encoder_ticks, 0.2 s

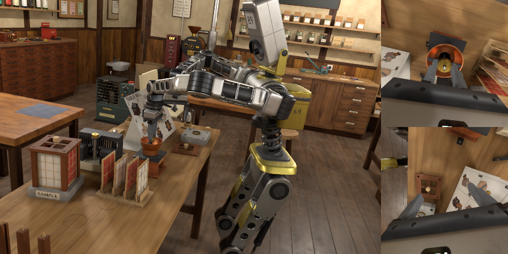R joints 105 42 -110 108 -82 77 141, 421 -161 191, 0 0 -100, 97 22 0, 110. L joints 101 12 -113 75 -73 73 43, 504 39 168, 0 0 -100, 26 96 0, 32. Torso joints 450. Base. Camera 422 1307 663, -6 -94 -33, -99 2 11
3247,2521,799,3281,1115,2928,3653,110,3202,2181,757,2898,1217,2879,2536,32,450,0,0,2048

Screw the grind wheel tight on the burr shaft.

3247,2521,800,3279,1116,2930,3651,110,3183,2182,778,2888,1201,2895,2182,0,449,0,0,2048
